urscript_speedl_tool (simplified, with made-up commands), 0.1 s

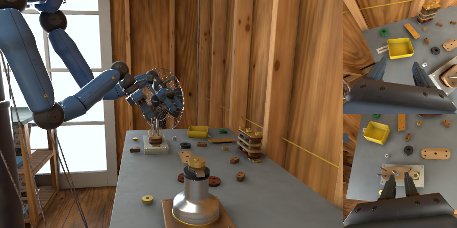R -95 217 1068, 51 84 18, 33 0 -94, 26. L 31 231 1321, 63 69 -35, -50 2 -86, 70. Base. Camera 1227, 0 20 98, 100 0 0

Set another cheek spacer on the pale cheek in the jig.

right: speedl(in_tool([-0.221, 0.102, 0.048, -0.24, -0.36, 0.36]), a=5)
right: rq_move(185)
left: speedl(in_tool([0.000, 0.000, 0.000, 0.00, 0.00, 0.00]), a=5)
left: rq_move(66)
set_base([0.000, 0.000, 0.00])
